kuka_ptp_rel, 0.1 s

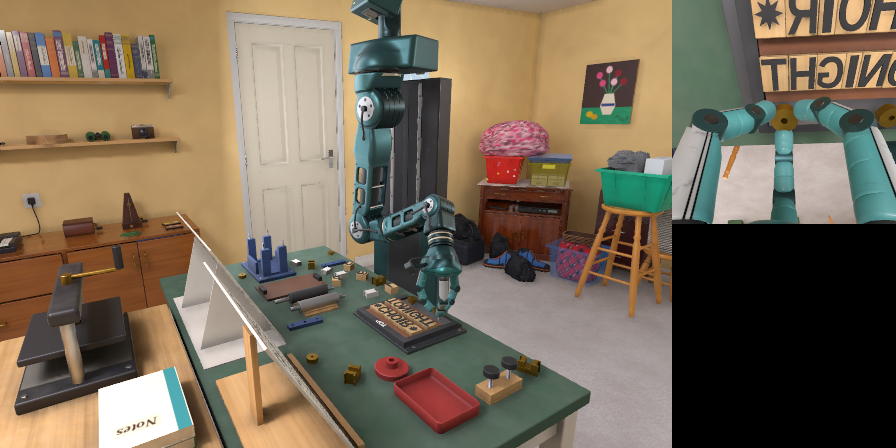R joints -78 -15 132 -28 -87 -143, 183 231 59, 2 0 -100, -83 -56 -2, 20, tips 0 -18 152, 16 10 152, -16 9 152. Torso joints 742. Base. Camera 1060 601 526, -76 -59 -26, -61 79 -3

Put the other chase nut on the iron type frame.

PTP_REL {A1 -0.41, A2 -0.28, A3 -0.06, A4 0.22, A5 0.39, A6 0.40}
GRIP(5.4)
